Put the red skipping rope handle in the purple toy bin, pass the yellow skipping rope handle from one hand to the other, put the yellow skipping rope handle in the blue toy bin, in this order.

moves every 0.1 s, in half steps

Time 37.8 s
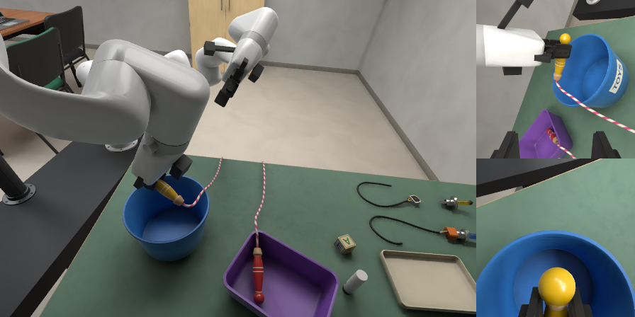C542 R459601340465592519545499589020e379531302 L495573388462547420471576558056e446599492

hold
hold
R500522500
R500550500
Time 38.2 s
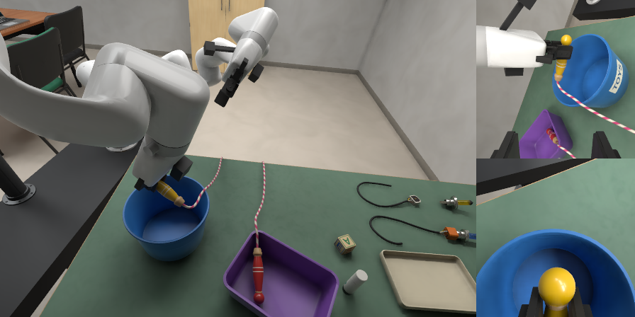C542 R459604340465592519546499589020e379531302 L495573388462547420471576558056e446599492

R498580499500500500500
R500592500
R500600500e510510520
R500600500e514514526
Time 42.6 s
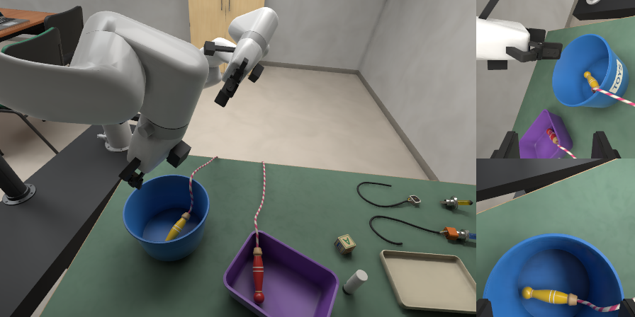C542 R459593340465592519545499589089e379530301 L495573388462547420471576558056e446599492

hold
hold
hold
hold
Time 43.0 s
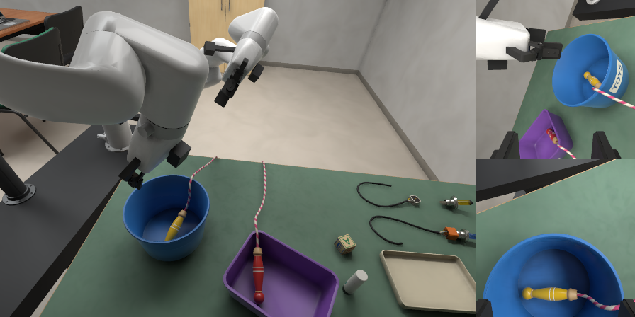C542 R459593340465592519545499589089e379530301 L495573388462547420471576558056e446599492

hold
hold
hold
hold
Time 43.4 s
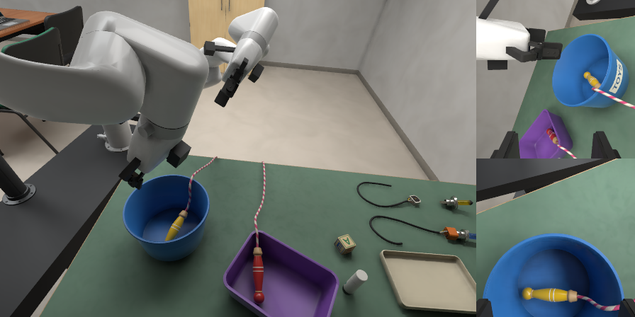C542 R459593340465592519545499589089e379530301 L495573388462547420471576558056e446599492

hold
hold
hold
hold
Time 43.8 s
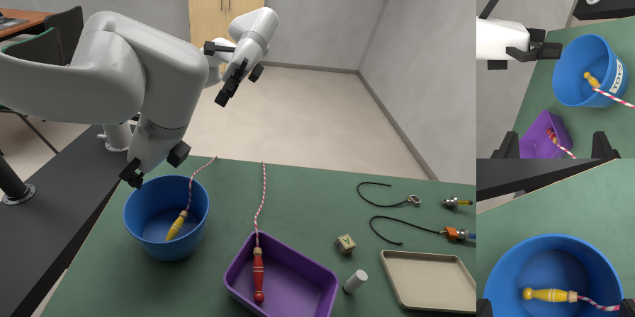C542 R459593340465592519545499589089e379530301 L495573388462547420471576558056e446599492

hold
hold
hold
hold
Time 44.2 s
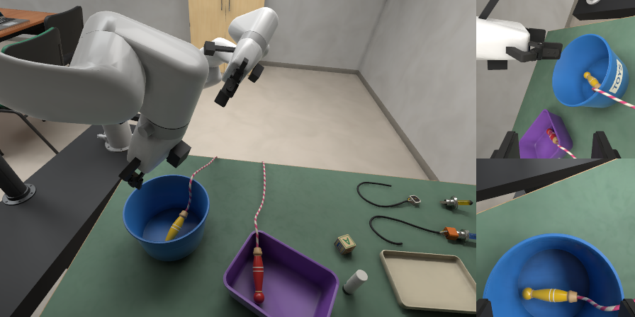C542 R459593340465592519545499589089e379530301 L495573388462547420471576558056e446599492

hold
hold
hold
hold
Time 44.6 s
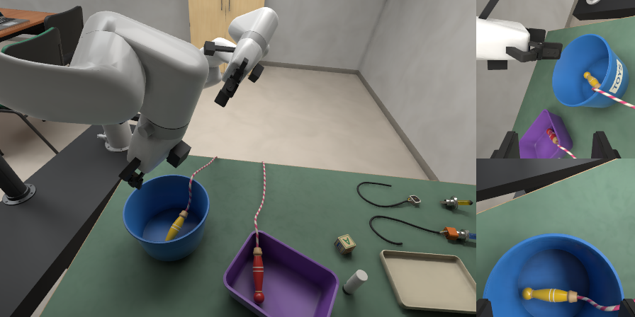C542 R459593340465592519545499589089e379530301 L495573388462547420471576558056e446599492

hold
hold
hold
hold
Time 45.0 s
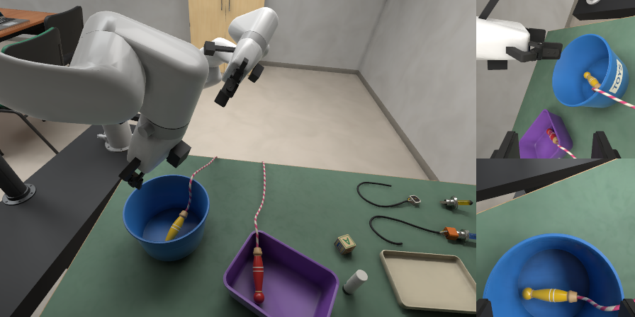C542 R459593340465592519545499589089e379530301 L495573388462547420471576558056e446599492

done
